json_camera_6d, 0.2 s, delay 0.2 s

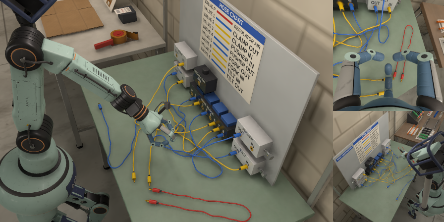R 20 112 1217, 70 63 34, -27 67 -69, 22, tips 0 -19 133, 16 10 132, -17 9 132. Base. Camera 1105, 0 -72 -70
{"arm": {"position": [0.020, 0.112, 1.217], "rotation": [0.666, -0.390, -0.636, -0.270, 0.669, -0.693], "gripper": 0.022, "thumb": [0.000, -0.019, 0.133], "index": [0.016, 0.010, 0.132], "middle": [-0.017, 0.009, 0.132]}, "base": [0.000, 0.000, 0.000]}

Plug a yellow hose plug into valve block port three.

{"arm": {"position": [-0.054, 0.150, 1.243], "rotation": [0.630, -0.138, -0.765, -0.587, 0.560, -0.585], "gripper": 0.022, "thumb": [0.000, -0.019, 0.133], "index": [0.016, 0.009, 0.133], "middle": [-0.016, 0.009, 0.133]}, "base": [0.000, 0.000, 0.000]}
